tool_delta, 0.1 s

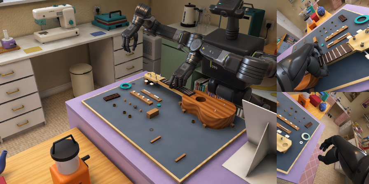R -46 506 1336, 0 100 0, -76 0 -65, 20, tips 15 29 125, 24 64 126, 6 64 125, -10 40 66, -21 39 60. L 187 615 1080, -8 100 4, 74 3 67, 23, tips 19 -20 105, 21 -72 107, 6 -45 63, -10 -43 56, -22 -42 51. Base. Camera 686, 0 51 86, 100 1 0

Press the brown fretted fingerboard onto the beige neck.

R498503502500500500499t500500500i500500500m500500500r500500500l500500500 L501497501500500500485t500476492i499523489m500501501r500500500l500500500 B500500500
